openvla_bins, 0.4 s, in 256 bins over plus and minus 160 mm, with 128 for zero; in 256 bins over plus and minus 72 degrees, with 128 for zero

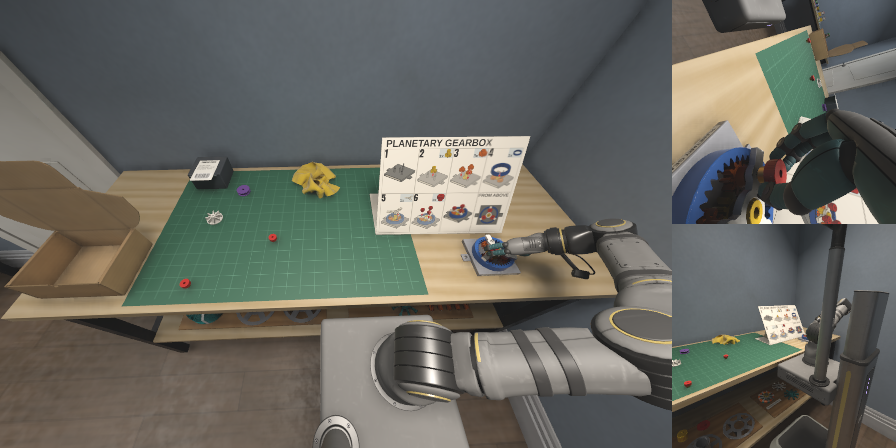R 450 77 635, -13 23 96, -99 -5 -12, 20, tips 13 23 104, 20 55 104, 6 55 105. Base. Camera 616, 0 -61 -79

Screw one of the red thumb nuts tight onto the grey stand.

129 128 128 129 128 127 63 128 121 130 128 132 129 128 132 129 128 128 128
